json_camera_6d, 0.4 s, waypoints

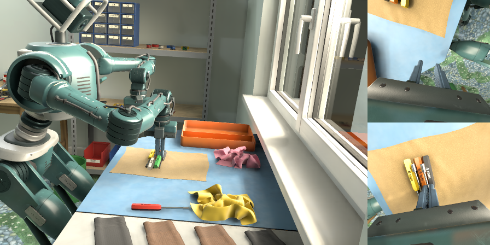R -86 111 1298, -5 93 37, 100 8 -6, 4. L -188 16 1475, -5 96 27, -100 -7 6, 31. Base. Camera 1242, 6 -96 -28
{"right": {"position": [-0.086, 0.111, 1.298], "rotation": [0.087, -0.361, 0.929, 0.995, 0.077, -0.063], "gripper": 0.004}, "left": {"position": [-0.188, 0.016, 1.475], "rotation": [-0.073, 0.271, -0.960, -0.996, -0.066, 0.057], "gripper": 0.031}, "base": [0.000, 0.000, 0.000]}

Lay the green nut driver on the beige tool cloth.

{"right": {"position": [-0.086, 0.111, 1.298], "rotation": [0.078, -0.361, 0.929, 0.996, 0.074, -0.055], "gripper": 0.019}, "left": {"position": [-0.188, 0.016, 1.475], "rotation": [-0.077, 0.269, -0.960, -0.996, -0.074, 0.059], "gripper": 0.031}, "base": [0.001, 0.000, 0.000]}
